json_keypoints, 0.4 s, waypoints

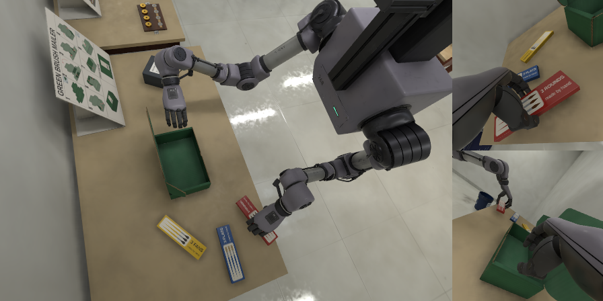R 535 -125 932, -2 34 -94, -3 94 34, 34, tips 15 22 124, 23 71 125, 5 72 125, -13 72 121, -33 72 109. L 314 295 836, 0 0 -100, -92 -39 0, 46, tips 15 -16 124, 23 -77 125, 5 -77 125, -13 -77 122, -33 -71 110. Base. Camera 598 332 1718, -24 -35 -91, -96 23 17
{"right": {"points": [537.2, -165.8, 1044.5, 535.5, -150.4, 922.5, 534.2, -99.6, 940.8], "thumb": [15.0, 22.5, 124.2], "index": [22.7, 71.3, 125.0], "middle": [5.0, 71.6, 125.0], "ring": [-13.0, 71.7, 121.3], "little": [-33.3, 71.8, 108.9]}, "left": {"points": [314.6, 295.6, 956.1, 283.8, 282.3, 836.2, 344.5, 308.4, 836.0], "thumb": [14.7, -15.7, 124.3], "index": [23.2, -76.7, 125.1], "middle": [5.0, -76.8, 125.2], "ring": [-13.4, -76.8, 121.6], "little": [-33.1, -71.3, 109.5]}, "base": [0.0, 0.0, 0.000]}

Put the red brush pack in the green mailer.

{"right": {"points": [537.8, -165.9, 1044.4, 536.1, -150.4, 922.4, 534.3, -99.8, 940.8], "thumb": [15.2, 22.4, 124.2], "index": [22.8, 71.8, 125.0], "middle": [5.0, 70.8, 124.9], "ring": [-13.2, 70.5, 121.2], "little": [-32.7, 71.3, 108.9]}, "left": {"points": [314.9, 295.4, 956.3, 290.4, 284.8, 836.4, 338.5, 305.5, 836.2], "thumb": [15.9, -37.5, 120.4], "index": [22.2, -64.3, 123.1], "middle": [5.0, -69.7, 123.8], "ring": [-13.5, -74.6, 121.1], "little": [-33.6, -71.5, 109.5]}, "base": [3.0, -16.3, 0.004]}
